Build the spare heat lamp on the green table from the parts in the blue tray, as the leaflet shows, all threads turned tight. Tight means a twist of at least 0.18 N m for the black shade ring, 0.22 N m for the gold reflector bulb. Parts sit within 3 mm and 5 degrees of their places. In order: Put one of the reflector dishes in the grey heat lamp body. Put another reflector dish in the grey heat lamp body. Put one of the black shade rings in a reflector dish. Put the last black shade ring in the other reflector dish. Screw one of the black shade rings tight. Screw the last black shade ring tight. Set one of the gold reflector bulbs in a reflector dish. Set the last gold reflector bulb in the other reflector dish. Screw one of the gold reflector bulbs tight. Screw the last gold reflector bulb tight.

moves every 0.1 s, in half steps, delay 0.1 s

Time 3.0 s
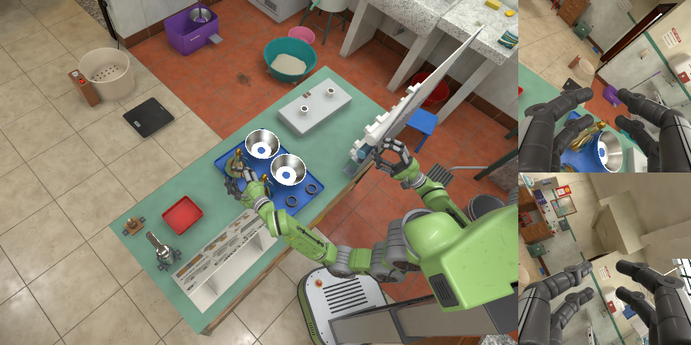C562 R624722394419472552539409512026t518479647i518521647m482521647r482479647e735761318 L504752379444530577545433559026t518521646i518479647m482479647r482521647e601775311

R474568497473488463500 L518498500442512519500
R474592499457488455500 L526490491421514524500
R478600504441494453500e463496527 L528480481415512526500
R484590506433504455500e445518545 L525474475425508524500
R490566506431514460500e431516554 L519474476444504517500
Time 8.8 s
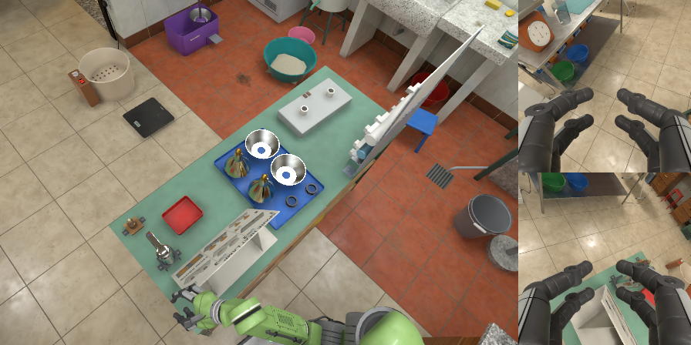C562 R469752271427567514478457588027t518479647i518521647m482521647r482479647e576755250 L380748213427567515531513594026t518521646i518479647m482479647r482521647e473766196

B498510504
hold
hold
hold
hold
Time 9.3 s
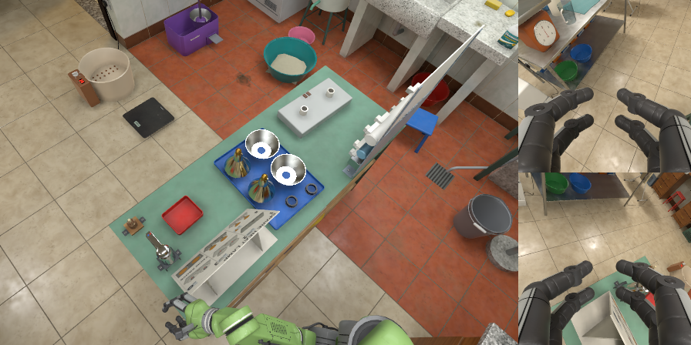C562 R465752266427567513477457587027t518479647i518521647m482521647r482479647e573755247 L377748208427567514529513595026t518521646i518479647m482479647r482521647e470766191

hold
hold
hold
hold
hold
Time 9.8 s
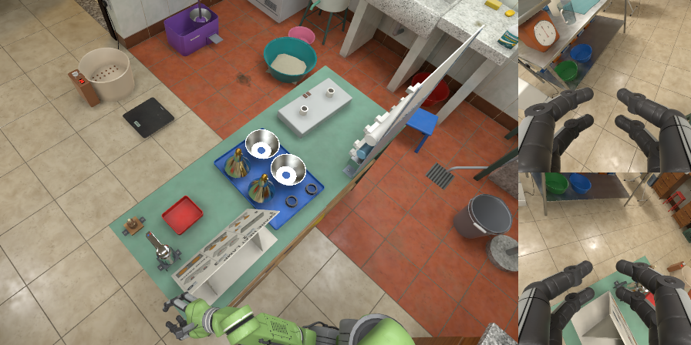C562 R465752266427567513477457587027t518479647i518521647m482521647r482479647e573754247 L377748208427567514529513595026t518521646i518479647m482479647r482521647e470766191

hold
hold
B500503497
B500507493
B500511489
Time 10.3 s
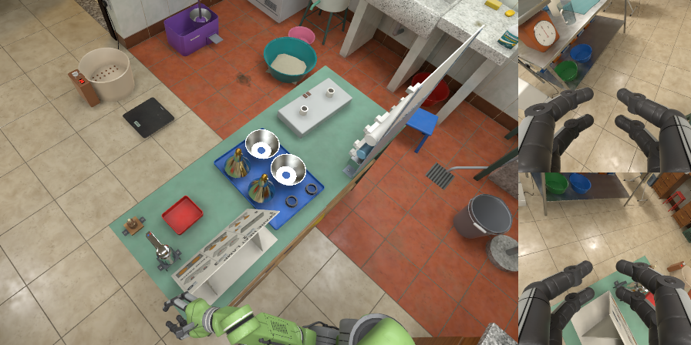C562 R465752267427567513477457588027t518479647i518521647m482521647r482479647e572754247 L377748208427567514530513595026t518521646i518479647m482479647r482521647e470766191

B501515486
B501519482
B501523478
B501526475
B501529471
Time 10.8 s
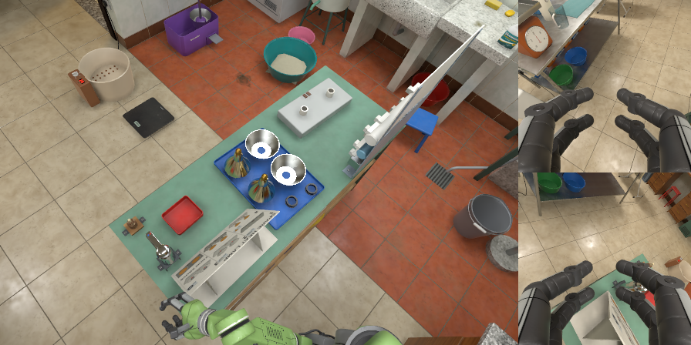C562 R462752267428567518482457589027t518479647i518521647m482521647r482479647e568754241 L371748214428567518535513593026t518521646i518479647m482479647r482521647e462766191

B501533468
B502536465
B502539462
B502543458
B502546456
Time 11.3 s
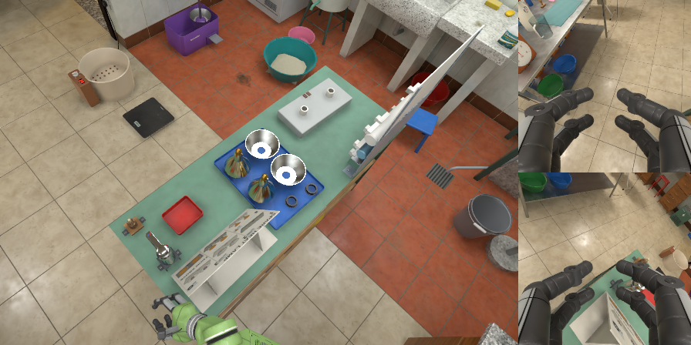C562 R456751268430567526493457590027t518479647i518521647m482521647r482479647e558754229 L359747226430567527546513588026t518521646i518479647m482479647r482521647e447766192

B503548453
B503551450
B504553448
B504556446
B504558444
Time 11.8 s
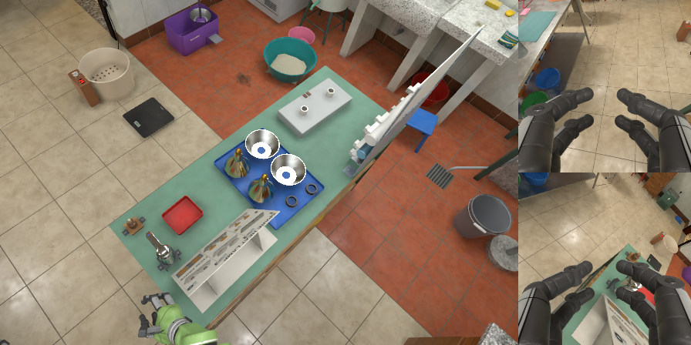C562 R448751270436567538509457590027t518479647i518521647m482521647r482479647e541754214 L344748246436567539561513578026t518521646i518479647m482479647r482521647e425766197

B504559442
B504560441
B504562440
B504564438
B505564438
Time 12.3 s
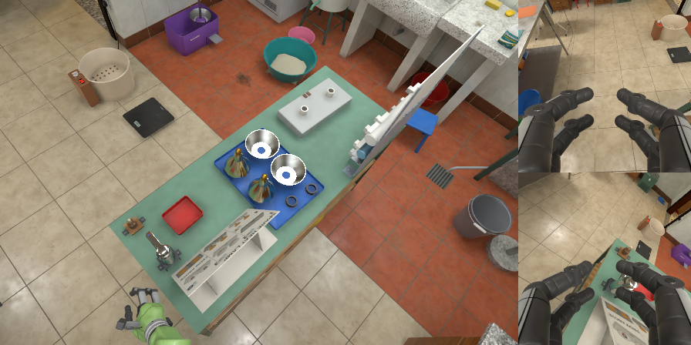C562 R438751275446567551528457586027t518479647i518521647m482521647r482479647e517754200 L332748274446567551576513564026t518521646i518479647m482479647r482521647e400766209

B505565437
B505565437
B505565436
B505565436
B505565437
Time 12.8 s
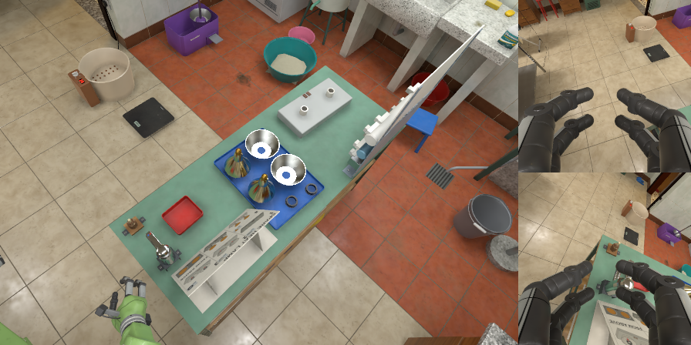C562 R428752283459567562547457577027t518479647i518521647m482521647r482479647e488754191 L325748306459567562589513544026t518521646i518479647m482479647r482521647e377766227

B505564437
B504564438
B504563439
B504562440
B505560441
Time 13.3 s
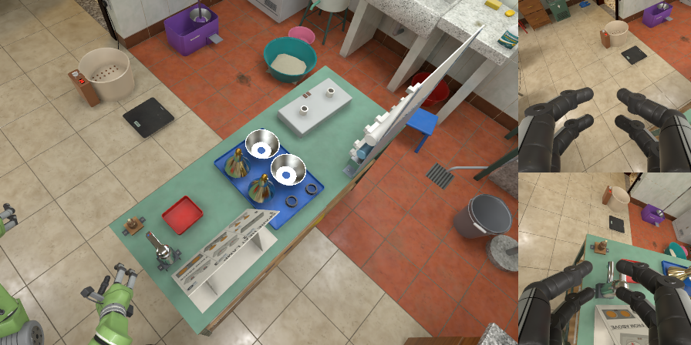C562 R421752292475567570564457564027t518479647i518521647m482521647r482479647e458754189 L326748339475567570597513522026t518521646i518479647m482479647r482521647e358766250

B504558443
B504556445
B503555446
B503553449
B503550452
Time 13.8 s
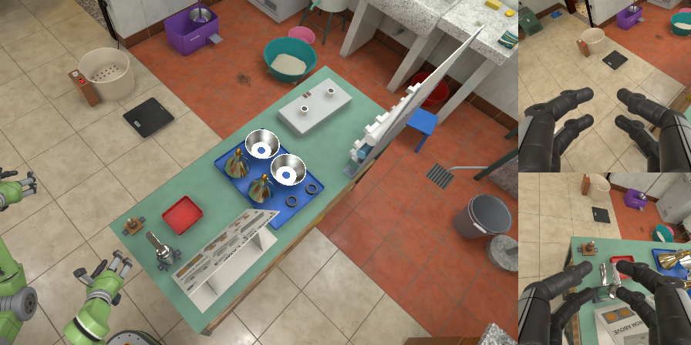C562 R417752302490567574576457549027t518479647i518521647m482521647r482479647e432754194 L334748367490567574599513502026t518521646i518479647m482479647r482521647e347766274

B503547454
B503544456
B502542459
B502539463
B502535466
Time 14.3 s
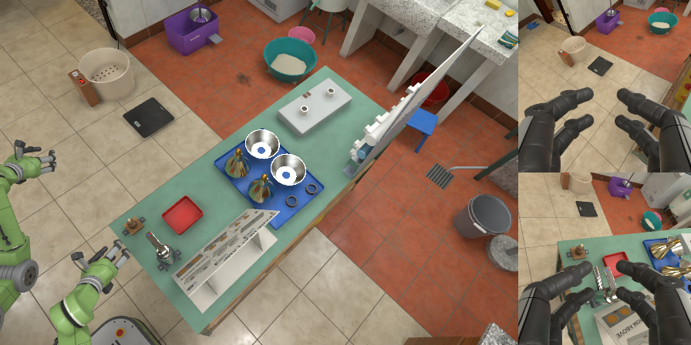C562 R415752310502567574583457536027t518479647i518521647m482521647r482479647e412754201 L344748389503567574598513485026t518521646i518479647m482479647r482521647e341766294

B501531469
B501528472
B501525476
B501521480
B500517483
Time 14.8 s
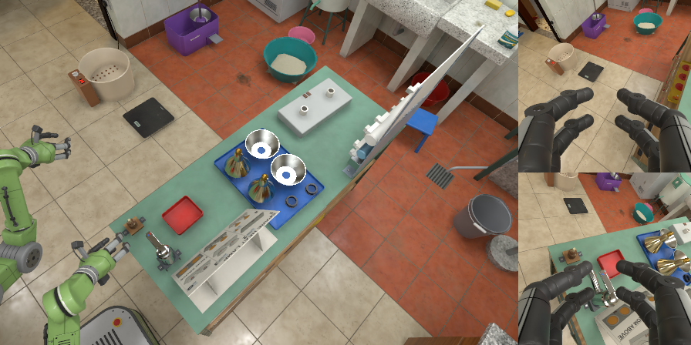C562 R415752316511567573586457527027t518479647i518521647m482521647r482479647e399755208 L353748402511567574596513474026t518521646i518479647m482479647r482521647e339766308

B500513487
B500510491
B500506495
hold
B500502497
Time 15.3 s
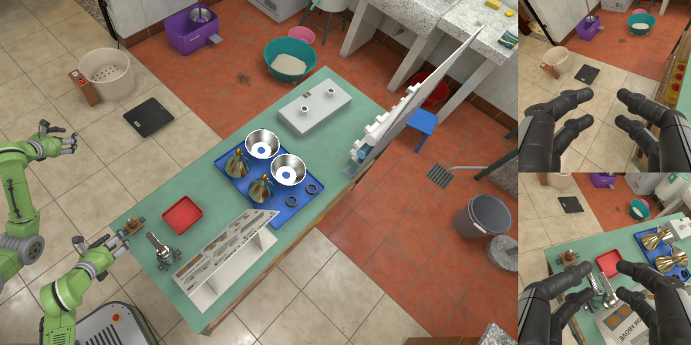C562 R414752318514567573588457523027t518479647i518521647m482521647r482479647e394755211 L356748407514567573595513470026t518521646i518479647m482479647r482521647e339766314

B500506495
B499510492
B498513489
B498517485
B498521482
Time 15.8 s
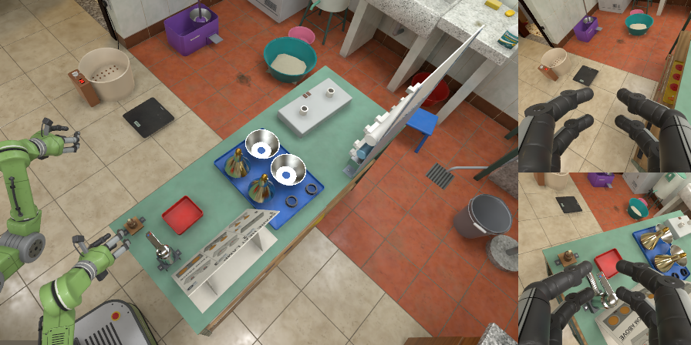C562 R415752319515567573588458521027t518479647i518521647m482521647r482479647e391754213 L359747409516567573594513468026t518521646i518479647m482479647r482521647e338766317

B498525479
B497528476
B497531473
B497534470
B497537468
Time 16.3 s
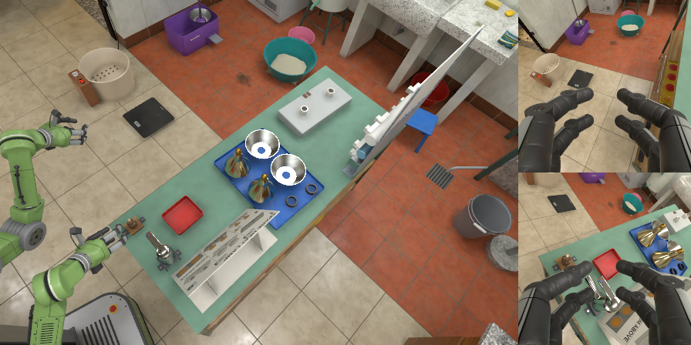C562 R412752324521567571590457513027t518479647i518521647m482521647r482479647e381754219 L364748418522567571591513460026t518521646i518479647m482479647r482521647e336766327

B496540465
B496543462
B496546460
B496549458
B495551456
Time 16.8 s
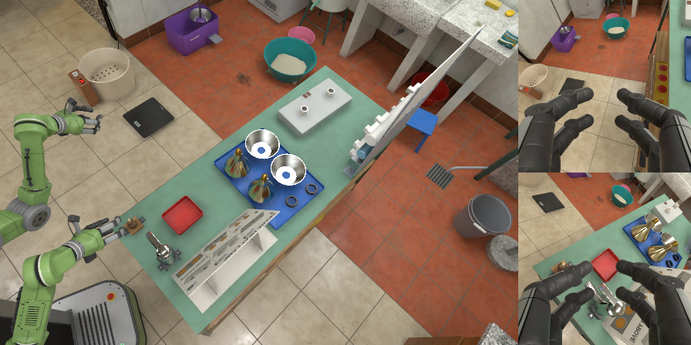C562 R410752331530567568590457501027t518479647i518521647m482521647r482479647e365754231 L374748430531567568585513449026t518521646i518479647m482479647r482521647e335766345

B495554454
B496556452
B496558450
B495559449
B495561447
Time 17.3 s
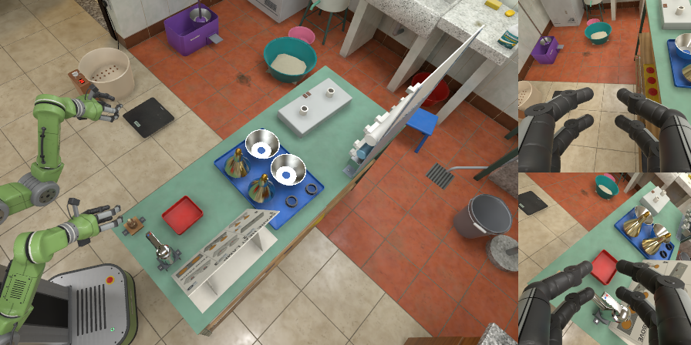C562 R408751341542567561589457486027t518479647i518521647m482521647r482479647e346754251 L390748445542567561575513435026t518521646i518479647m482479647r482521647e337766367

B496562446
B496563445
B495564445
B495565444
B495566443
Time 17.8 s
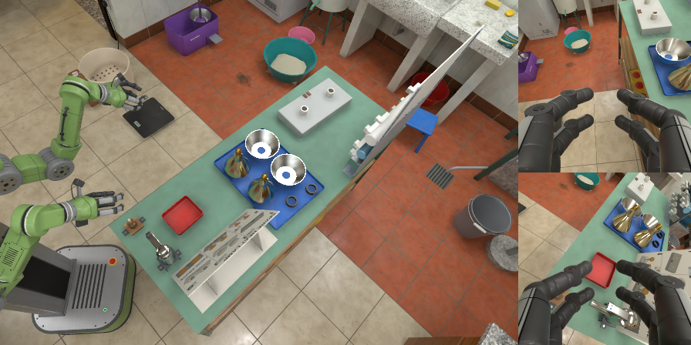C562 R408752353553567552585457468027t518479647i518521647m482521647r482479647e330754277 L411748458554567552560513421026t518521646i518479647m482479647r482521647e343766393

B495566443
B495566443
B496566443
B496566443
B495565444
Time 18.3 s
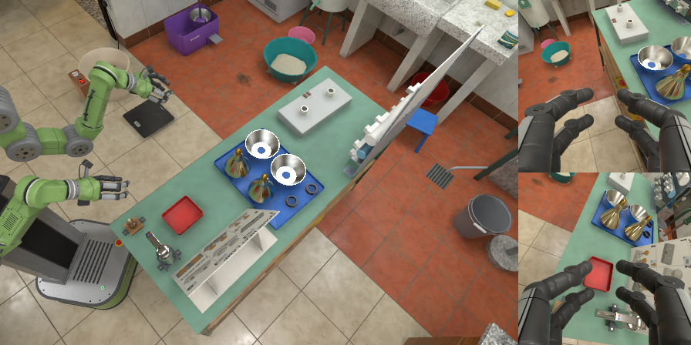C562 R410751365563567539576457451027t518479647i518521647m482521647r482479647e318754307 L436748468563567539542513410026t518521646i518479647m482479647r482521647e356766417

B495563445
B496562446
B496562446
B495561448
B495559449
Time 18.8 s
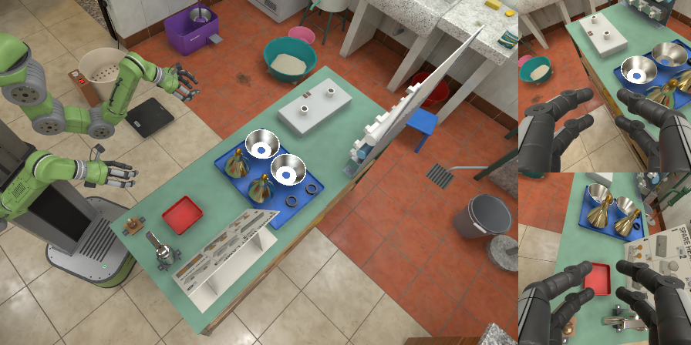C562 R415751376570567526565457437027t518479647i518521647m482521647r482479647e313754338 L461748471570567526523513404026t518521646i518479647m482479647r482521647e373766438

B496557451
B496555453
B496553454
B496550456
B496548458
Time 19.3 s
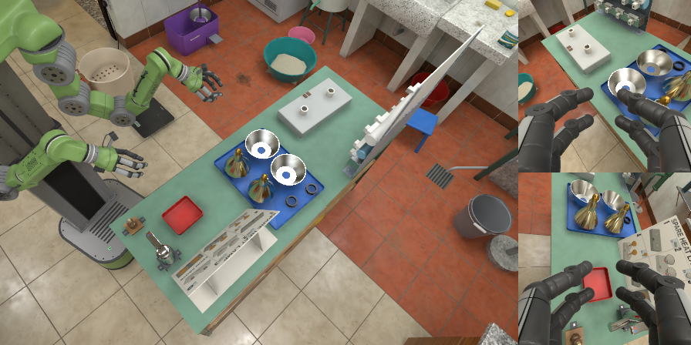C562 R422752384573567513552457426027t518479647i518521647m482521647r482479647e314754365 L484748470573567512505513401026t518521646i518479647m482479647r482521647e391766453

B496545461
B496543463
B496539466
B496536469
B497533471
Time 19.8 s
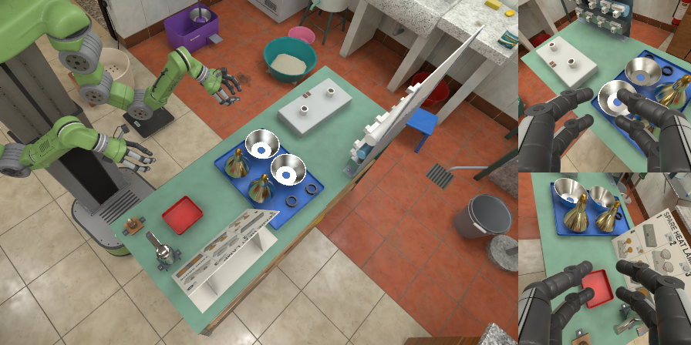C562 R428752390574567502541457419027t518479647i518521647m482521647r482479647e318754387 L502748466574567502491513401026t518521646i518479647m482479647r482521647e407766463

B497530474
B497527477
B497523480
B498519483
B498516486
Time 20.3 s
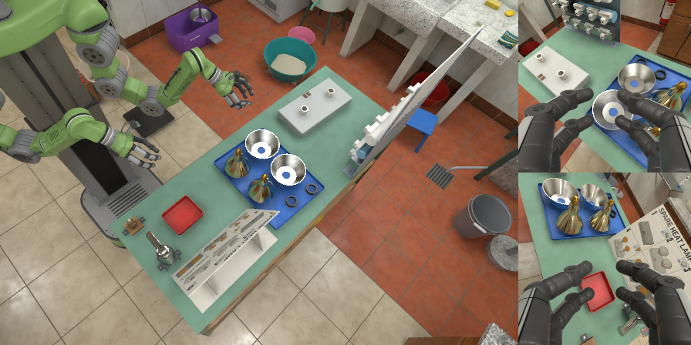C562 R432752393574567495533457416027t518479647i518521647m482521647r482479647e323755400 L513748462574567495482513402026t518521646i518479647m482479647r482521647e418766468

B499512490
B499508493
B500505496
hold
hold
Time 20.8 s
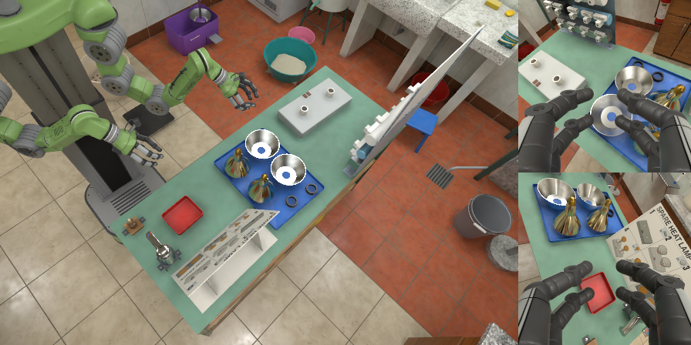C562 R434752395574567493530457415027t518479647i518521647m482521647r482479647e325755405 L517748460574567492478513403026t518521646i518479647m482479647r482521647e422766470

hold
B500501500
B501506500
B502512500
B503519501
